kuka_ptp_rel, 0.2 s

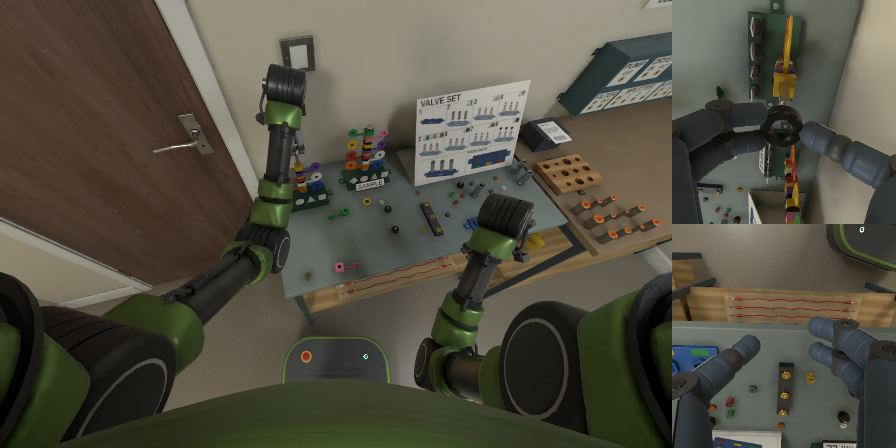R joints 20 -3 137 -29 -102 -147, 384 -390 914, 0 0 -100, -38 93 0, 38, tips 0 -28 145, 12 27 147, -12 27 147. L joints -13 38 95 -18 -96 -160, 674 119 1015, 0 0 -100, 97 26 0, 22, tips 0 20 128, 12 -20 130, -12 -20 130. Torso joints 562. Base. Head 0 60. Camera 101 -1 1551, 50 0 -87, 0 -100 0

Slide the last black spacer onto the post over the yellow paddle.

R: GRIP(37.7)
L: PTP_REL {A1 0.20, A2 -0.70, A3 -0.35, A4 0.15, A5 1.05, A6 0.18}
L: GRIP(7.6)
